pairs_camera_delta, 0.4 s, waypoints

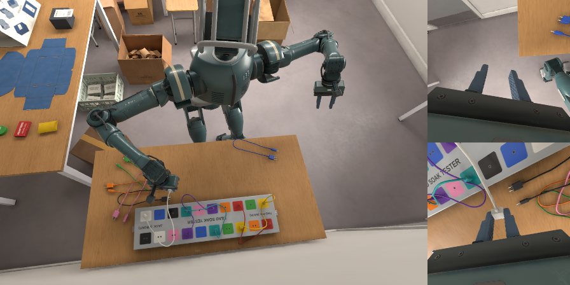R -187 199 900, 10 48 87, -99 -5 14, 21. L 512 -171 963, 21 63 75, -94 -7 32, 42. Base. Camera 1045, 4 -41 -91

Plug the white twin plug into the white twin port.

R: position x=-26 y=+63 z=-51 rotation rx=-24.3 ry=-4.7 rz=-3.3 grip=-19 | L: position x=+0 y=+0 z=+0 | base forward=+0 left=+0 turn_left=+0.0
